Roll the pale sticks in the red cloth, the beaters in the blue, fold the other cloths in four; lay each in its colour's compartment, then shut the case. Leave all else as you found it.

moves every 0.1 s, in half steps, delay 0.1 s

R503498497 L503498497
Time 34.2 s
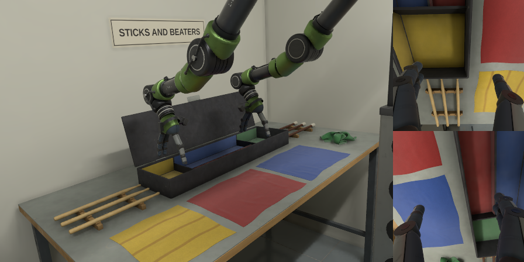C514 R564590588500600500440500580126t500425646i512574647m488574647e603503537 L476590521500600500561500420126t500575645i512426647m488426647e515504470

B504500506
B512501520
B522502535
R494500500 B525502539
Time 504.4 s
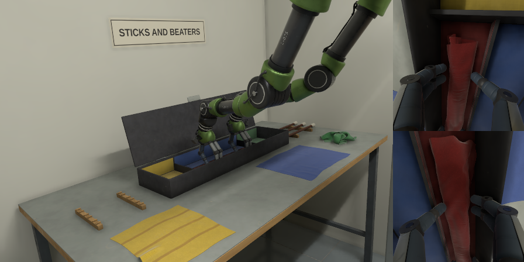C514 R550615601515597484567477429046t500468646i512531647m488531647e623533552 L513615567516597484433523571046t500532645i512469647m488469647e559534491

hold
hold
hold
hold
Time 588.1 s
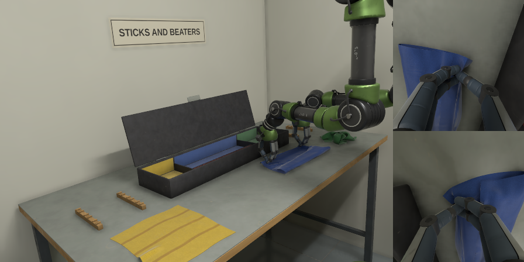C514 R627618621500600500568500427000t500501643i512501645m488502645e711555560 L575617572500600500432500573000t500505646i512495647m488496647e628555483

R508476491 L509478489
R506478492 L508478491
R505486493 L506484495
R504492496
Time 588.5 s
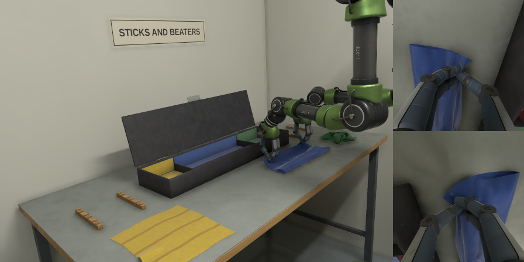C514 R628614619500600500568500427000t500501643i512501645m488502645e712555559 L576614571500600500432500573000t500505646i512495647m488496647e629555481

hold
hold
Rt500522485
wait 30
R503496497 L503494495
R504494496 L506490492
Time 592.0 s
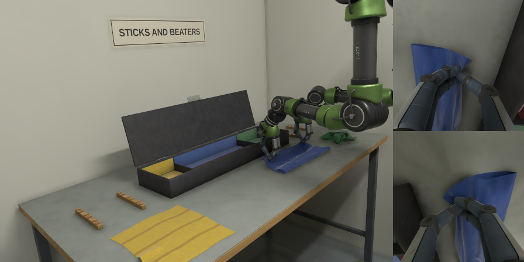C514 R628614619500600500568500427000t500501643i512501645m488502645e713555559 L576614571500600500432500573000t500505646i512495647m488496647e629555481

R509490492 L509484489
R509488489 L512480487
R511486488 L515478484
R511484488 L515476484
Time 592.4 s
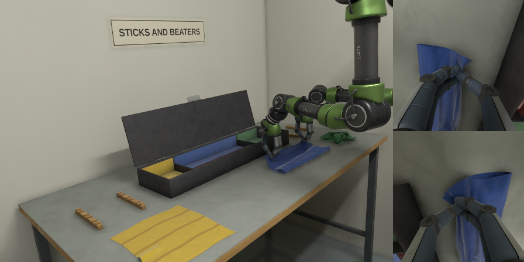C514 R629612618500600500568500427000t500501643i512501645m488502645e714555558 L578611569500600500432500573000t500505646i512495647m488496647e629555480

R511484488 L516476485
R511484488 L515476484
R512486487 L518478484
R513486488 L518480484
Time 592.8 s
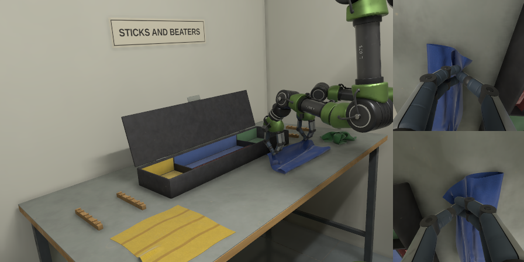C514 R631610616500600500568500427000t500501643i512501645m488502645e716555557 L581607566500600500432500573000t500504646i512495647m488496647e631555476

R513486488 L519480483
R513488488 L519482483
R515488487 L521482481
R515488487 L521484481
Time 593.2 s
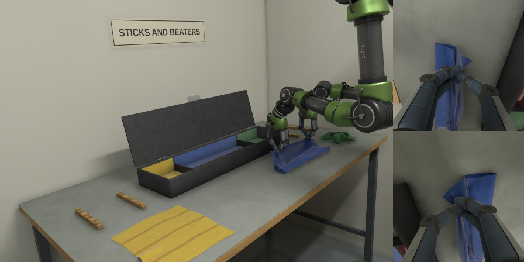C514 R633608614500600500568500427000t500501643i512501645m488502645e719554555 L584604564500600500432500573000t500504646i512495647m488496647e632554473

R515488487 L520484480
R513488488 L519484483
R515490487 L519484483
R513490488 L519484483
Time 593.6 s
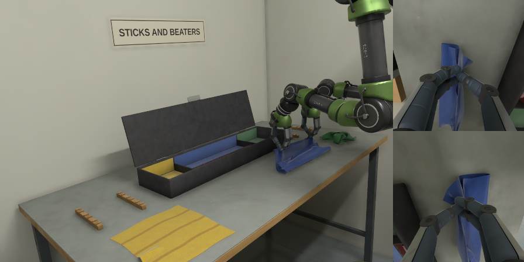C514 R636606612500600500568500427000t500501643i512501645m488502645e721554554 L587601561500600500432500573000t500504646i512495647m488496647e633553469

R513490488 L519484483
R513490488 L518484484
R513490488 L519484483
R513492488 L518484484
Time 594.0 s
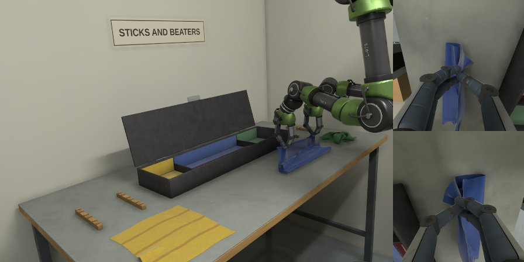C514 R637604610500600500568500427000t500501643i512501645m488502645e723553553 L590599558500600500432500573000t500504646i512495647m488496647e634553466

R510492491 L516486485
R507494493 L512490489
R504496496
hold
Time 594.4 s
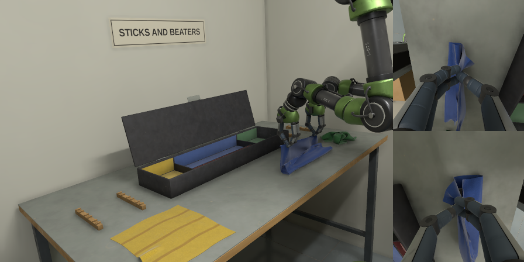C514 R639603609500600500568500427000t500501643i512501645m488502645e725553552 L592597556500600500432500573000t500504646i512495647m488496647e634552463

hold
L501500499
hold
hold
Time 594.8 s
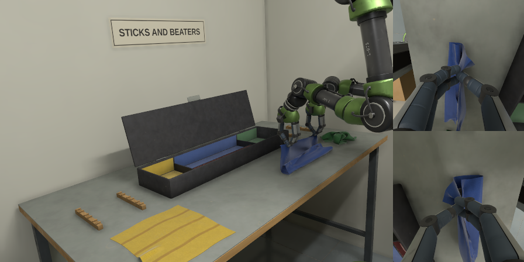C514 R639603609500600500568500427000t500501643i512501645m488502645e725553552 L593597556500600500432500573000t500504646i512495647m488496647e634552463

L501498499
hold
hold
hold
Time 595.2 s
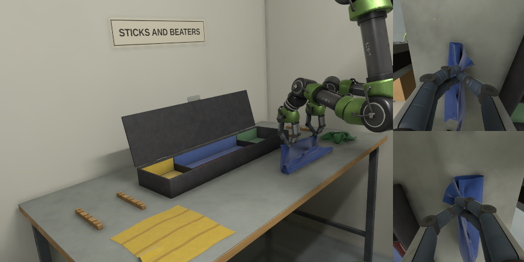C514 R639603609500600500568500427000t500501643i512501645m488502645e725553552 L593597556500600500432500573000t500504646i512495647m488496647e634552463

R501498499
hold
hold
hold
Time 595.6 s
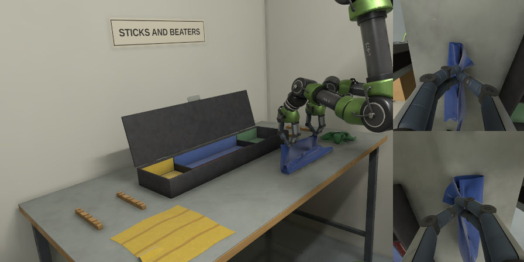C514 R639603609500600500568500427000t500501643i512501645m488502645e725553552 L593597556500600500432500573000t500504646i512495647m488496647e634552463

hold
hold
hold
hold
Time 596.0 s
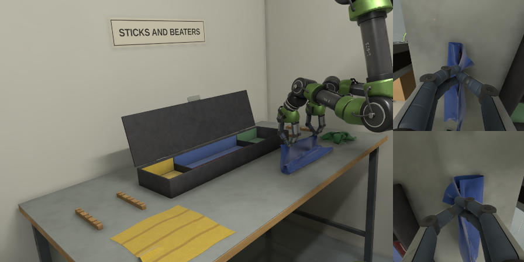C514 R639603609500600500568500427000t500501643i512501645m488502645e725553552 L593597556500600500432500573000t500504646i512495647m488496647e634552463

hold
hold
hold
R504500496 L504500496
R507502493 L509502492501500501500
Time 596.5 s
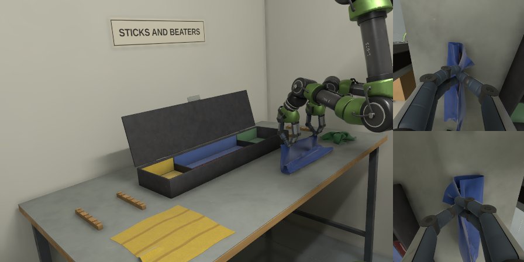C514 R639603609500600500568500427000t500501643i512501645m488502645e725553552 L593597556500600500432500573000t500504646i512495647m488496647e634552463

R513504488501498501500 L516504485
R515504484503498503500 L520504480503500503500
R518504481503500503500 L523506477503500503500
R518504481503500503500 L523506477504500502500
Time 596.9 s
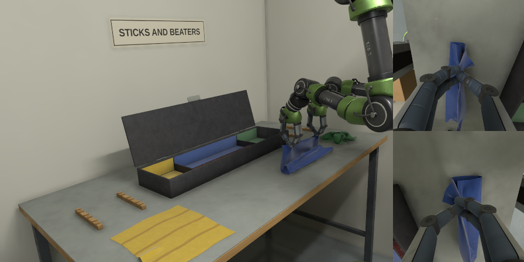C514 R641604607499600501569501427000t500501643i512501645m488502645e728552551 L595597554499600501432499573000t500504646i512495647m488496647e635551460

R517506483503500503500 L523510477504500502500
R517506483503500503500 L521512479
R517508483503500503500 L520516480503500503500
R517510483503500503500 L519518483
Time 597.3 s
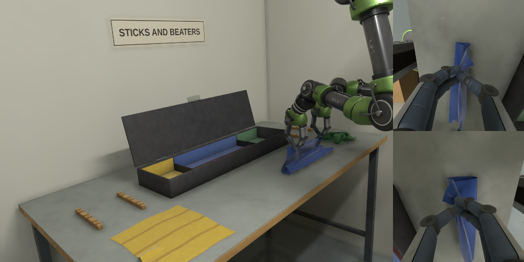C514 R644605604497600503568504427000t500501643i512501645m488502645e734550548 L599599550498600503432496573000t500504646i512495647m488496647e635548452

R518512484504500502500 L519520483
R516512485m500481489 L518520484501500501500
R516512485503500503500 L517520483501500501500
R515512484 L517520483503500503500
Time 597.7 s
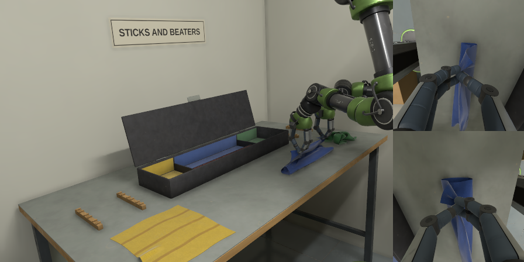C514 R647607602496600504568506427000t500501643i512501645m488502645e737549547 L601602548497600504432495573000t500504646i512495647m488496647e634547449

R515512484503500503500 L516520485
R514512485 L516522485504500502500
R513514488 L515524487
R513514488501500501500 L514526485503500503500
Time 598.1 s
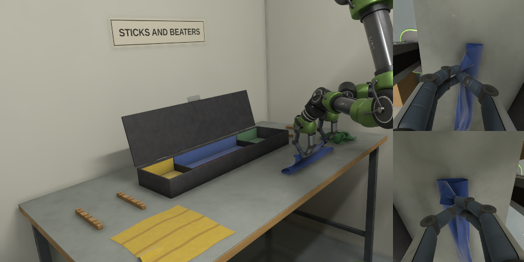C514 R649609599495600506568508427000t500501643i512501645m488502645e742546547 L604606545495600505432493573000t500504646i512495647m488496647e631544444

R513514488503500503500 L512526487
R513514488 L512526487503500503500
R513514488503500503500 L513526488
R512514487 L513526488
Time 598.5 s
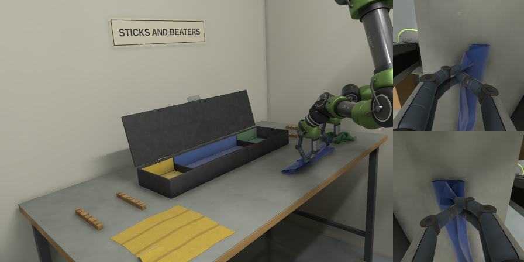C514 R651611597493600507568509427000t500501643i512501645m488502645e746545546 L607611543494600507432491573000t500504646i512495647m488496647e629543441

R511512488 L512524489501500501500
R509514489 L509524489
R510514491 L507522493
R510514491 L506522495
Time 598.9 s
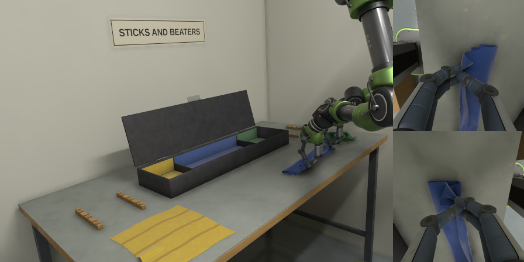C514 R653614595493599507568510427000t500501643i512501645m488502645e748544547 L609615541493599507432490572000t500504646i512495647m488496647e626543440

R509510492 L506518495
R505508493 L504514496
hold
R501502499
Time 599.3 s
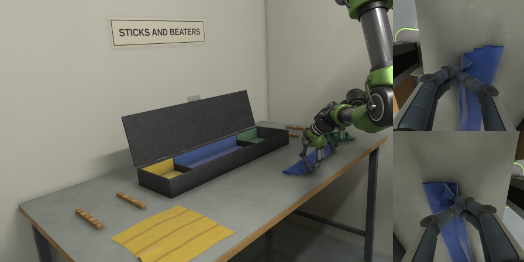C514 R654616594493599507568510428000t500501643i512501645m488502645e749543547 L609618540493599507432490572000t500504646i512495647m488496647e625543440

hold
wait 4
R500500500 L500500500
L499502501
R499502501
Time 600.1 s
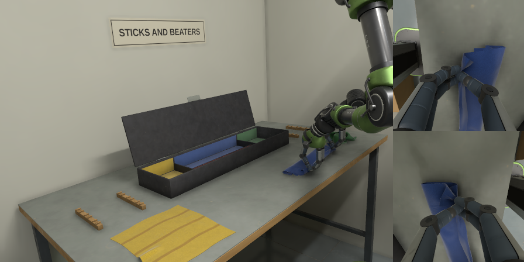C514 R655616594493599507568510427000t500501643i512501645m488502645e749543547 L609618540493599507432490572000t500504646i512495647m488496647e625543440

hold
hold
hold
hold
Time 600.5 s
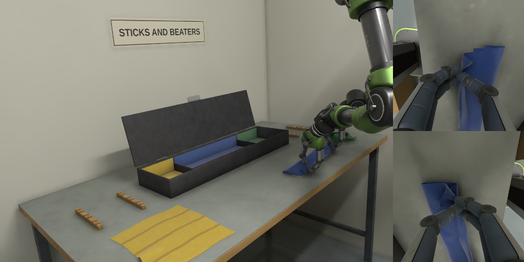C514 R654616594493599507568510427000t500501643i512501645m488502645e749543547 L609619540493599507432490572000t500504646i512495647m488496647e625543440

hold
hold
R503500497
R504500496
